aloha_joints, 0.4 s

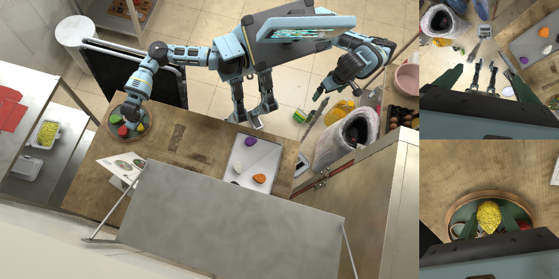R joints 122 125 -102 84 -92 81 -84, 110 -763 834, -2 0 -100, 69 -72 -1, 48. L joints 147 14 -72 84 -64 115 -100, 430 40 1203, 0 0 -100, 0 -100 0, 110. Torso joints 377. Base. Camera 798 -651 2247, -32 14 -94, 37 93 1
[2.558, 0.242, -1.255, 1.465, -1.109, 2.010, -1.738, 1.00, 2.134, 2.182, -1.778, 1.465, -1.598, 1.414, -1.472, 0.44, 0.377, 0.000, 0.000, 0.000]

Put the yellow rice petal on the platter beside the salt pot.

[2.558, 0.241, -1.255, 1.463, -1.109, 2.011, -1.738, 1.00, 2.135, 2.181, -1.784, 1.464, -1.598, 1.409, -1.471, 0.59, 0.377, 0.000, 0.000, 0.000]
